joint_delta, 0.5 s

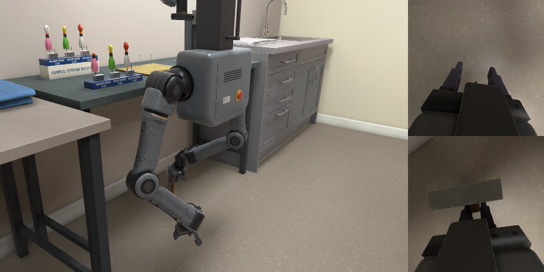R joints -7 9 -15 74 12 -43 27, 419 -267 154, 41 -15 -90, -33 -94 0, 22. L joints 2 25 -114 74 52 -31 46, 83 79 126, 50 -28 -82, -50 -87 0, 60. Torso joints 17. Base. Camera -698 1086 1099, 52 -78 -35, -82 -57 3

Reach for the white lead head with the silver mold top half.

R479503497524508496498478 L500500500499499500500500 B500500500
